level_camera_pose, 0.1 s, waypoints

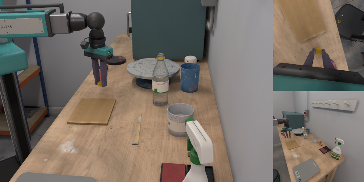R -171 519 1184, 0 100 0, -79 0 61, 31. Camera 572, -1 43 90, 100 3 0
R457630546500600500421500561031

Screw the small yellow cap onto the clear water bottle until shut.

R467623543500600500409500542000
